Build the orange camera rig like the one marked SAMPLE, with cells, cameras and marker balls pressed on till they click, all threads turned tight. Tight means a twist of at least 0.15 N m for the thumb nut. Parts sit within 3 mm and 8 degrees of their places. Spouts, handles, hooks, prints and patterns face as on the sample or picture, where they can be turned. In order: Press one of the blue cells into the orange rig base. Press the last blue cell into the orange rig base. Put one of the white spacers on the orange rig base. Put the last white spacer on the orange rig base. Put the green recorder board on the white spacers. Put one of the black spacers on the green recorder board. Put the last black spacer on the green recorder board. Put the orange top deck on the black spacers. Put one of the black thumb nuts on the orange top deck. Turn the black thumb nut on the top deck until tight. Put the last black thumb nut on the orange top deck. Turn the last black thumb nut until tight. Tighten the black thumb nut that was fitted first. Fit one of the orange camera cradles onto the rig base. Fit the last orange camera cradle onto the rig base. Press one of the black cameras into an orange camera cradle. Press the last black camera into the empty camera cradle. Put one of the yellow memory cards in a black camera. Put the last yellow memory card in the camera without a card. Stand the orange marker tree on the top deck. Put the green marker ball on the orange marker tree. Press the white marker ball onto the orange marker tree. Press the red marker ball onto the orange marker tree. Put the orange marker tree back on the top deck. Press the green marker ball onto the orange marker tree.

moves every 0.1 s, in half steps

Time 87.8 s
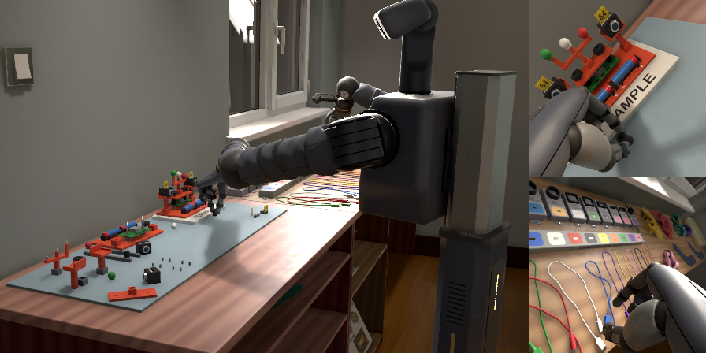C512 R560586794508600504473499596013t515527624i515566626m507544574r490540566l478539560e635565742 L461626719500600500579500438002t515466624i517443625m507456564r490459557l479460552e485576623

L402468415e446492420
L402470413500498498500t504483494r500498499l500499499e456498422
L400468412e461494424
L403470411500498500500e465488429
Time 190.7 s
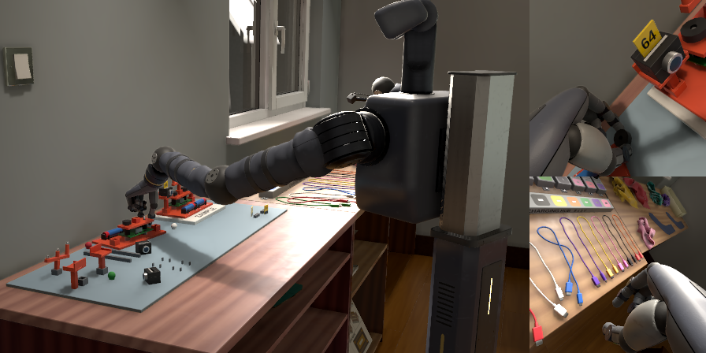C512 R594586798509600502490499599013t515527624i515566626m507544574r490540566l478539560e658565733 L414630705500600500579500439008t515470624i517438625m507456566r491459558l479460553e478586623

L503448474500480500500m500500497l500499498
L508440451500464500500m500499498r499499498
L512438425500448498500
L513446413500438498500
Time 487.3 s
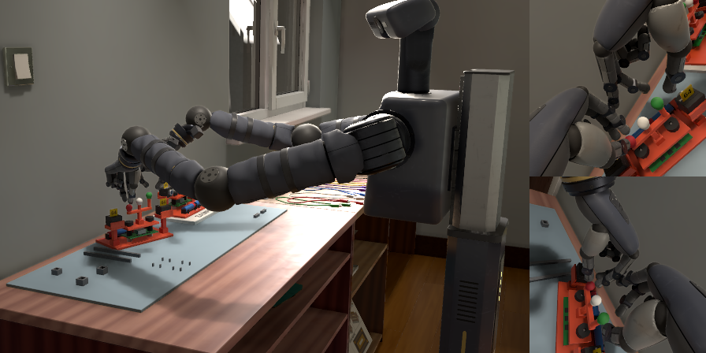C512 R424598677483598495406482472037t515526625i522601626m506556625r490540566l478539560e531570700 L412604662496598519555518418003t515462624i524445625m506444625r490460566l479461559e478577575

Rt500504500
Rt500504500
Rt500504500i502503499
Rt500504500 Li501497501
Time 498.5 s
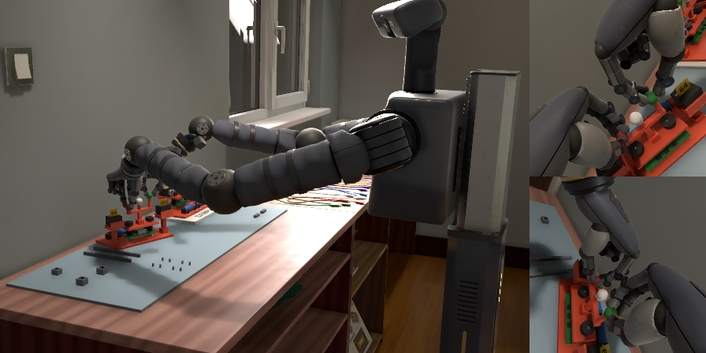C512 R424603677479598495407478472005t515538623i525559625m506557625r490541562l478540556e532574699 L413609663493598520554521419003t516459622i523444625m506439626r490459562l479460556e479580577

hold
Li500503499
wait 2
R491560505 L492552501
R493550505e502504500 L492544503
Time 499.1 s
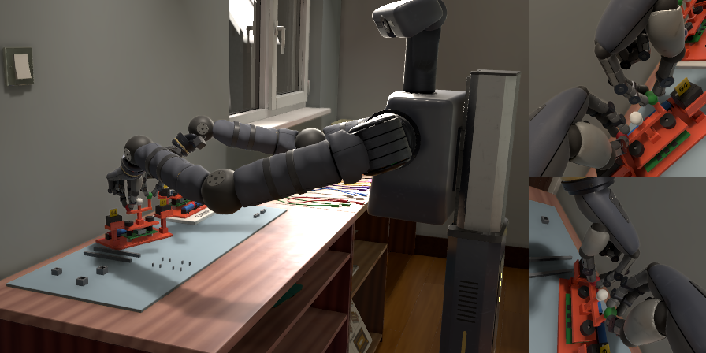C512 R424603677479598495407478472005t515538623i524559625m506557625r490541562l479540556e532574699 L413609663493598520554520419003t516459622i524444625m506439626r490459562l479460556e479580576

R494540503e502500502 L492534503
R494530503 L494526503
R496522501 L496520501
R496514501 L496514501
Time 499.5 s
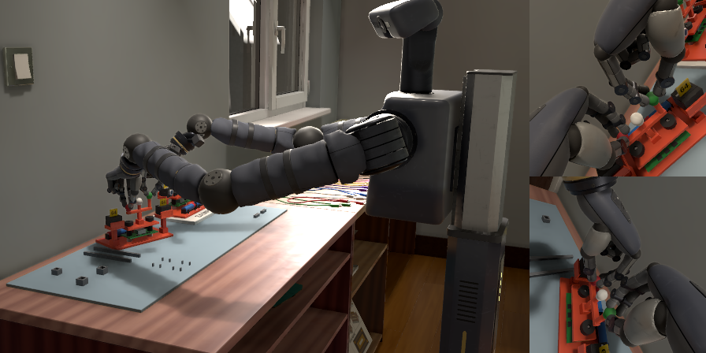C512 R424603677482598495406481472005t515538623i524559625m506556625r490541562l479540556e532572700 L412608663495598519555518418003t516460623i524445625m506440626r490459562l479460556e479579576

R498508502 L496508501
R498504502 L498504502t500497499
R498500500 L500500500t500496499
R500496500m500497499 L500498500i500501500m500505498
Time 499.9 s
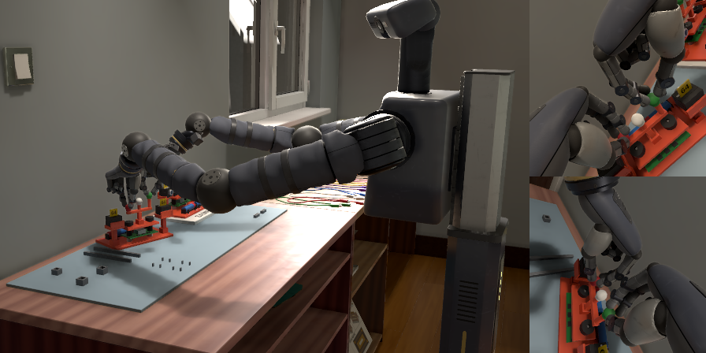C512 R424602677483598495406483472004t515538624i524558625m506556625r490541562l479540556e531571700 L412608663496598518555517418002t516461623i524446624m506441626r490459562l479460556e479578576

R500496500t500506498l500500499 L500498500
R500496500 L500496500r500500499
R500496500r500500499 L500496500t500495498m500506498l500500499
R502494498t500505499r500500498l500500499 L500494500t500493498i499502499r500500498
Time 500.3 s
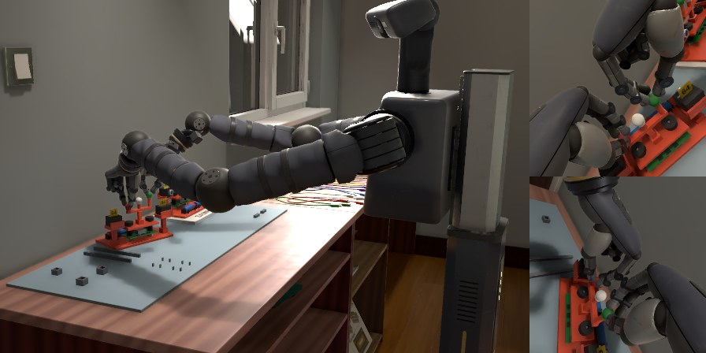C512 R424602677483599495406483472003t515539623i524558625m506555625r490541562l479540556e531571700 L412607663496598518555517418002t516460623i524446625m506441626r490459562l479460556e479578576

L502494500i499503499m500507497r499499498l500500498
R500498500r500501498l500500498 L502492500t500491497r499500497l500500498
Ri499496499 Lm500508496l500499498
Rr500501498l500501498 Lt500493498m500508497r500499497l500499498
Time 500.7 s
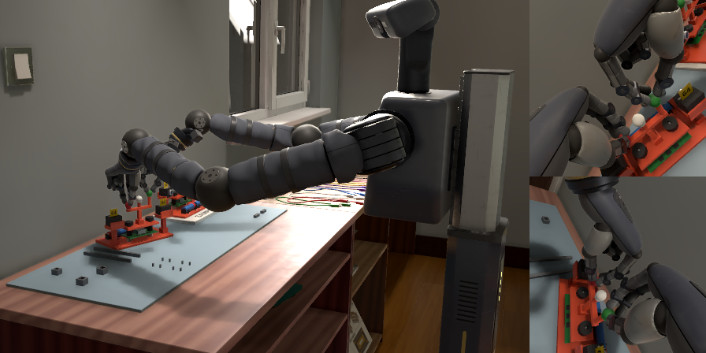C512 R424601677483599495406483472002t515539624i524558625m506555625r490541560l478540554e531570700 L412606663496598518555517418001t516460623i523447624m506441626r490459559l479460554e478577576

Rt501504499i499498499 Lt500495498i500501500m500507497r500499498l500499498
Rt501503499m500499499l501500500 Li500500501m499506497r500499498
Rr500500501 Lt499498499i500498501m499505498
Rm500499500l501499502 L500502500t499499500r500500501l501501501
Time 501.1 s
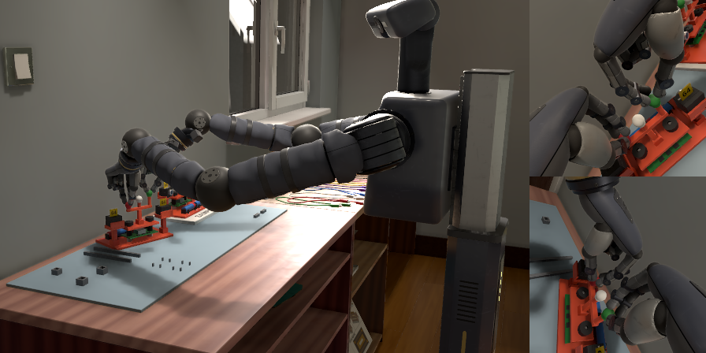C512 R424601677483599495406483472003t515539624i524558625m506555625r490542559l479540553e531570700 L412606663496598518555517418002t516461623i523447625m506441626r490458557l478459552e478577576

Rt500503499i500498500r500499502 L500506500t499500500m500504498r500501503l501501502
Rt500505499l500500501 L500508500r500501504l501501503
Rr499500500 L500506500t500499500m500502499l500501503
Rt501503499m500498499 L500504500r500500503
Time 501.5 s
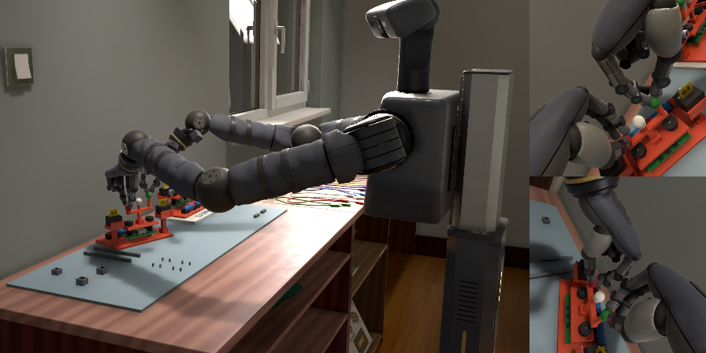C512 R424601677483599495406483472000t515542623i524557625m506554625r490541560l479540555e531571700 L412607663496598518555517418002t515462624i523446625m506444625r490459560l479460555e479578577

Rt500495501m500502500r500499505l500499504 Lt500501500i501498500l500500502
Lr500500502l500500502
Rl500499504 Lr500500502
Rr500500502 Lr500500502l500500502
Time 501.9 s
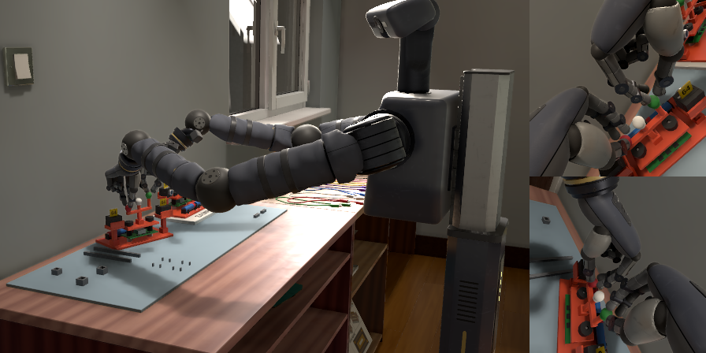C512 R424601677483599495406483472004t515538624i524556625m506556625r490540565l478539559e531571700 L412607663496598518555517418004t515462624i524444625m506444625r490459563l478460557e479578577

Rt500498500i500502500m500502500 Lt500500501r500500502
R502498500497498506500t500492500i500508500m500508500 L500496500r500500502
R504498502492496513500 L500492500l501500501
R507500505488496517500 L500486500r500501501
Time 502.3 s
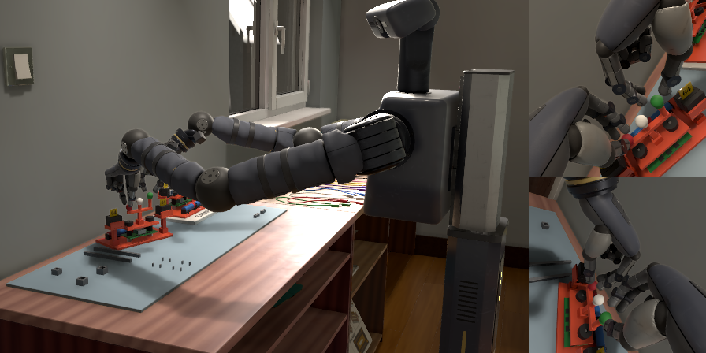C512 R424600677478597491407476471017t515531624i524563625m506563625r490540566l478539559e533573702 L412606663496598518555517418004t515462625i524444625m506444625r490459565l478460559e478577577

R508500503486496518500 L502484500l501501501
R506500503486494518500 L502486500502498498500
R506500503488494519500 L502492500505496495500
R506500503488494519500 L504496502505494493500
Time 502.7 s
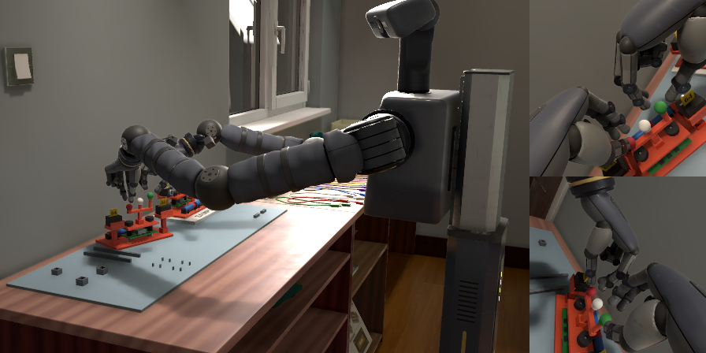C512 R425600677465592481413461470019t515530624i524564625m506564625r490540566l478539559e538580706 L412604663498598520557517420004t515462625i524444625m506444625r490460566l479461560e478577576

R508502501486494516500 L506498503505494493500
R504504501488494513500 L506498503505494493500
R500508498 L504498502505494493500
R496512498 L504496502505494493500
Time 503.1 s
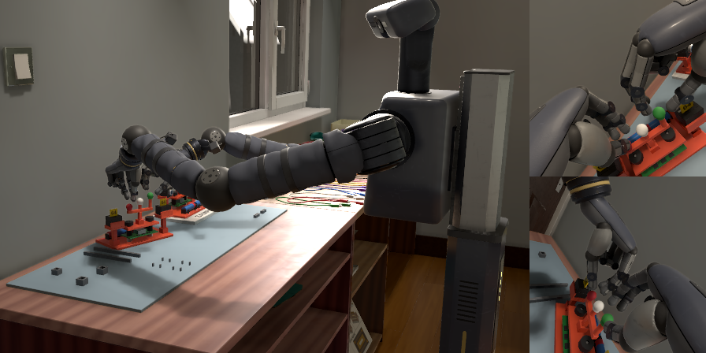C512 R425601677460588474417453470019t515530624i524564625m506564625r490540566l478539559e541585707 L413603664502597523561517422004t515462625i524444625m506444625r490460566l479461560e478577576

R495514495 L504496501507496493500
R495512495 L506496501507494493500
R495508495 L506498503507494493500
R496506498 L504498502
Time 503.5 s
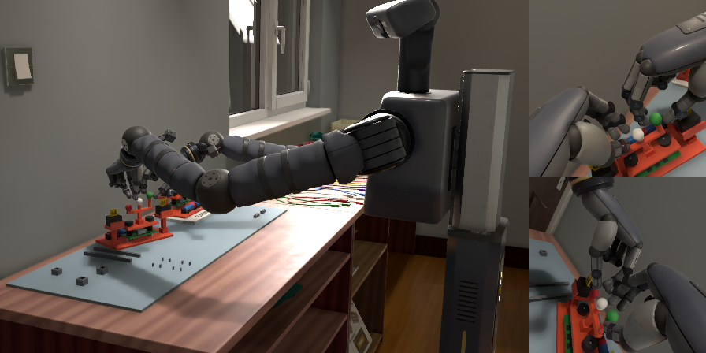C512 R424603676460588474417453470019t515530624i524564625m506564625r490540566l478539559e540586705 L415602665506596528565517426004t515462625i524444625m506444625r490460566l479461560e479578576

hold
R500502500
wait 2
Rm500499500
R502502502t500504500i500496500m500495500 L504500502
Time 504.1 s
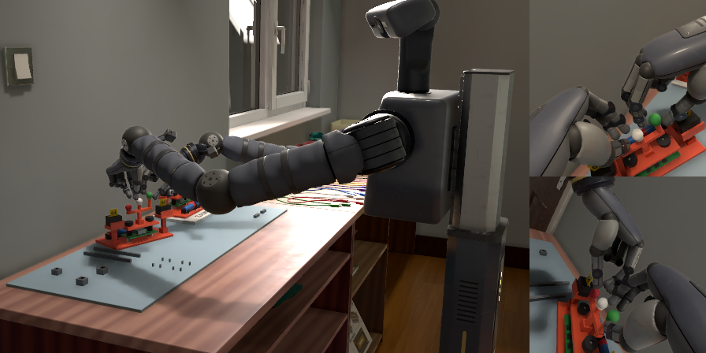C512 R424604676460588474417453470019t515530624i524564625m506564625r490540566l478539559e540586705 L415602665507596528565517426004t515462625i524444625m506444625r490460566l479461560e479579576

R503502504 L506502503500498500500
Ri500496500m500495500 L507502505
Rt500501500i500496500 L506502503
Rt500499500i500496500m500500499 L505500505
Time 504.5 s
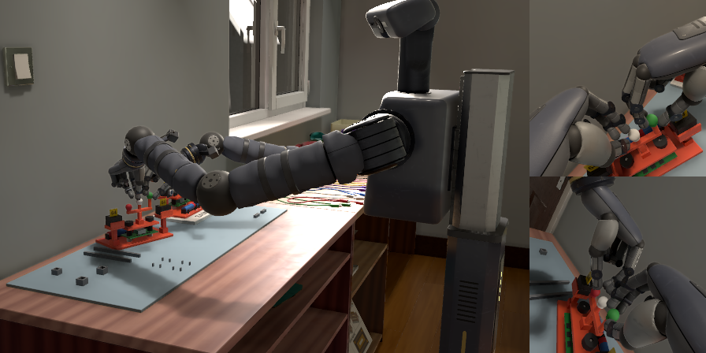C512 R424604677460588474417453470012t515532624i524559625m507559626r490540566l478539559e541586705 L416603666507596528566517427004t515462625i524444625m506444625r490460566l479461560e479579575

Ri500496500 L506502503
Ri500495500 L506500503
Rt500502500i499500500 L504500502
Rt501508498i499499499m500497499r500500499 L502502502
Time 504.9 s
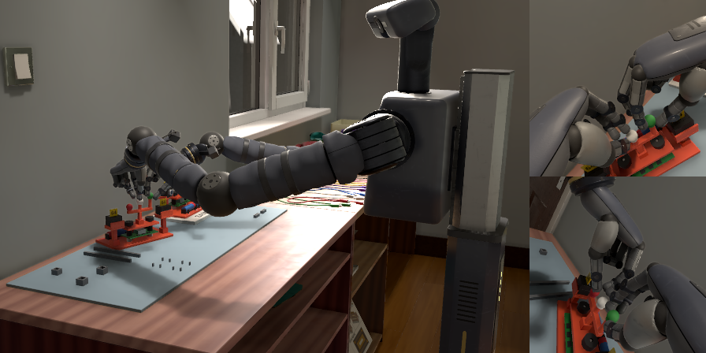C512 R424604677460588474417453470012t515531624i524556626m507560625r490540566l478539559e541586705 L417603667506596528566517427004t515462625i524444625m506444625r490460566l479461560e479580575

Rt501510498i499498499r500500497l501500497 L500506500
Rt501508498 L500508500
Rt501508498i499495498m499496499r500500497 L500506500
Rt501509497i499494497m499495498r500500497l501501497 L500506500
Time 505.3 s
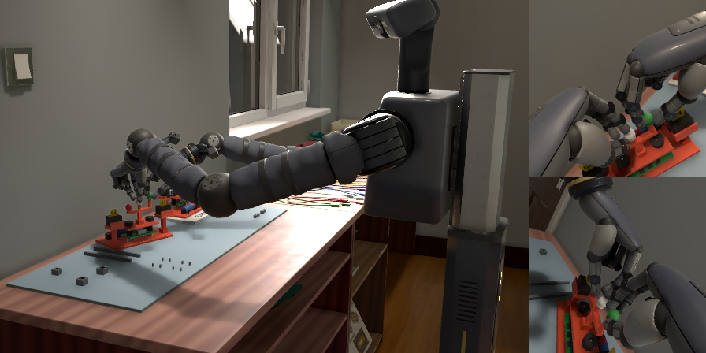C512 R424604677460588474417453470010t515533624i523557625m506559625r490540562l479539556e541586705 L417604667506596528566517427004t515462625i524444625m506444625r490460566l479461560e479580575

Rt501510497
Rt501511497i499494498m500494498r500500497 Li499500500
R500500500r500501497l500500498 L500504500
Rl500500498 Li499501500
hold
Rr499501498l500501499
Li500501500
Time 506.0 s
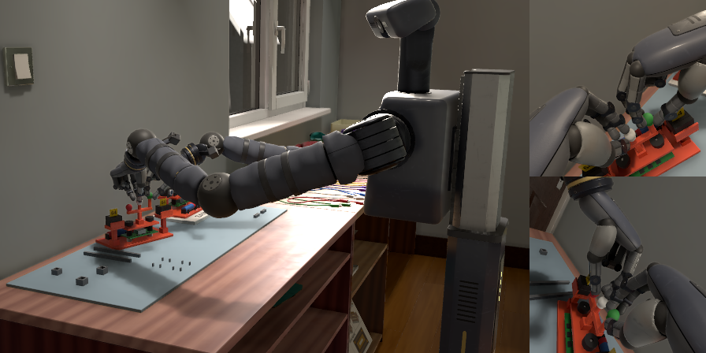C512 R424604676460588474417453470009t515534624i524556625m506558625r490541557l479540552e541586705 L417604667506596529566518427004t515462625i523444626m506444625r490460566l479461560e479580575

L502508500
Rr500501499l500501499 L502510500
R500498500 L502512500
L502514500
R498496500 L502514500498500498500
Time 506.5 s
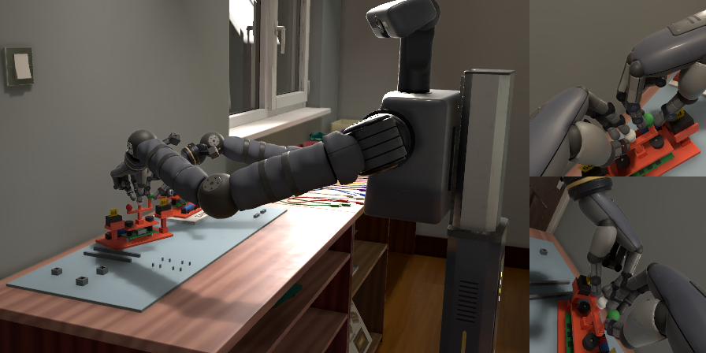C512 R424604676460588474417453470009t515533624i524556625m506558625r490542556l478542551e541586705 L417604667506595529566518427003t515462625i523444625m506444625r490460566l479461560e479581575

R498492500
Rt500512496r500501499
Rt501514495i499494498m500494497 L502514500i501500500
Rt501516495
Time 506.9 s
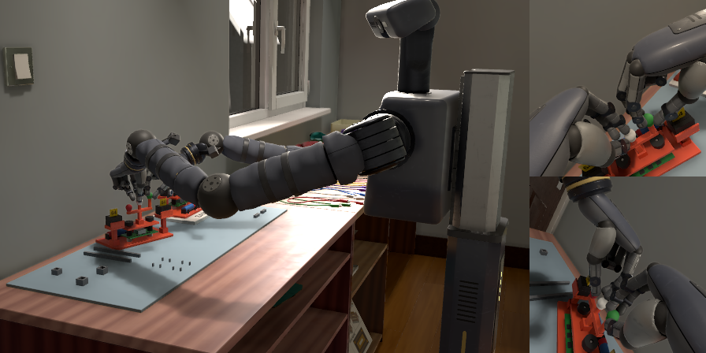C512 R424604676460588474417453470008t515533624i524555625m507558625r490543556l478542551e540586705 L417604666506595530566518427003t515462625i524444625m506444625r490460566l479461560e479581575

Ri499493498m499493497
Li500499500
R500496502
Rt501517494
hold
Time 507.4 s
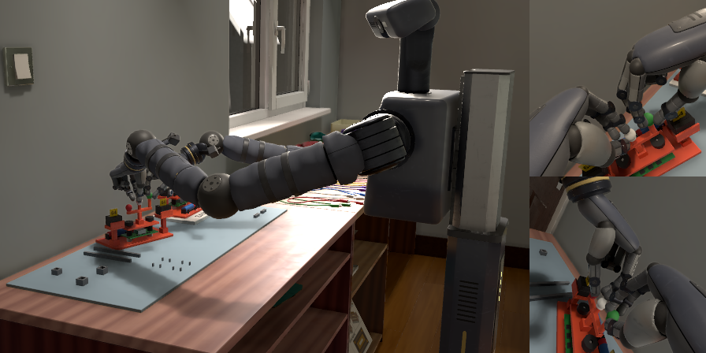C512 R424604676460588474417453470008t515533624i524554625m506558625r490543556l478542551e540586705 L417604667506595530566518427004t515462625i524444625m506444625r490460566l479461560e479581575

Rt501513496i499496498m500495497
R500500500t500504499i500499499m500498499 L504510501
R500502500t500499500i500501500m500501500 L504508501
Rt500498500i500502500m500502500 L502506500
Rt500497500i500504500m500504500 L502504500
Rt500497500i500505500m500505500
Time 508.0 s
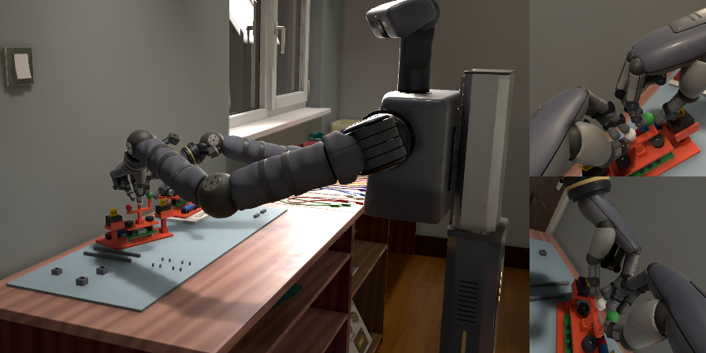C512 R424604676459588474417453470013t514530625i524556625m506560625r490543556l478542551e540586705 L417604666507595529566518427004t515462625i524443625m506444625r490460566l479461560e479581575

Rt500496499i500508500m500505500r500498504l500499504
Rt501498499l500499503 L500504500
Rt501500500r500498507l501498506
R502500502r500500504l500499503 L500502500
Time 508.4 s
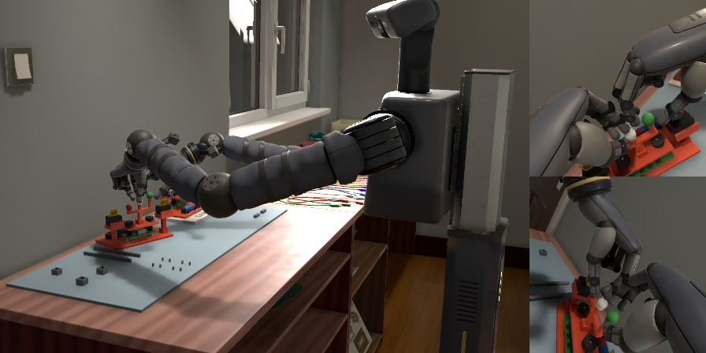C512 R424604676460588474417453470022t515527624i524564625m506565625r490541561l478540556e540586705 L417604666507596529566517427004t515462625i524443625m506444625r490460566l479461560e479580576

R504494502m501500500r500500502l500500503 L500500500i499501500
R507488505t500501500r500500502l500500502 L500498500
R511480507502502500500 L502496500
R525476511504506497500r500500502 L502492500
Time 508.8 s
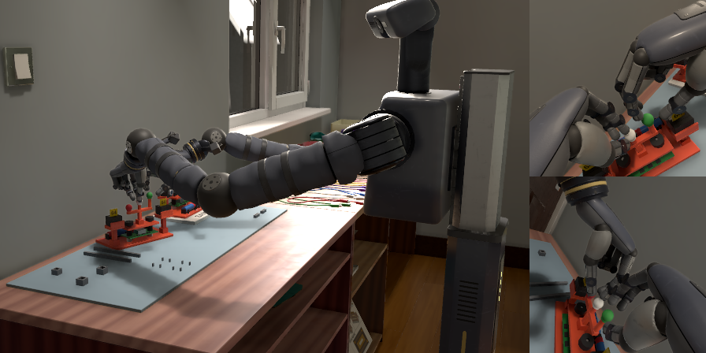C512 R426601678460588475416453471021t515528624i524564625m507565625r490541564l478540558e542586707 L417604666507596529566517427003t515462625i523444625m506444625r490460566l479461560e479580576

R538472515505510493500r500500502l501500501 L500486500
R555470523507516489500 L500480500i501500500
R569468529508520485500 L502476500
R576468532511522481500r500499501 L502476500
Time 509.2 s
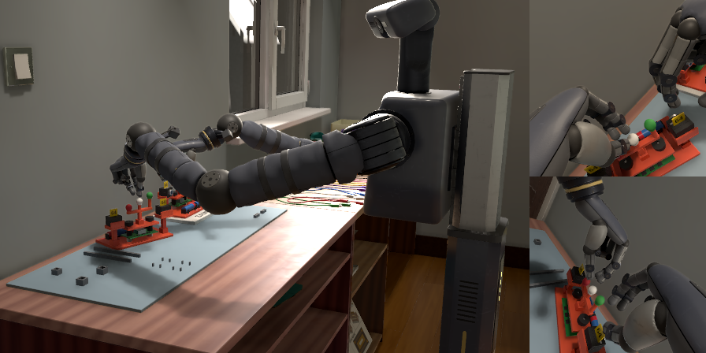C512 R439594683465593485410463479021t515528624i524564625m507565625r490541565l479540559e548585717 L417600666507596528566517427003t515462625i524444625m506444625r490460566l479461560e479579576

R580468535511522479500 L500480500
R578468532511522479500
R575470532509522479500e523470537
R563474526507518481500 L500500500
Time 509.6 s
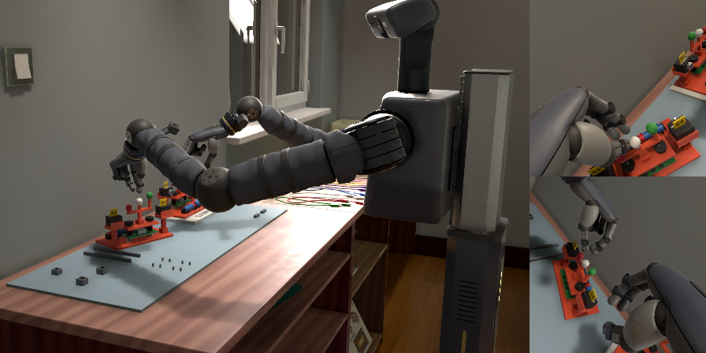C512 R455588691477597497403477493021t515528624i524564625m507565625r490540566l479540559e555581725 L417598666507596529566517427003t515462625i524444625m506444625r490460566l479461560e478578576

R549480523506514485500
R529488512503508490500
hold
hold
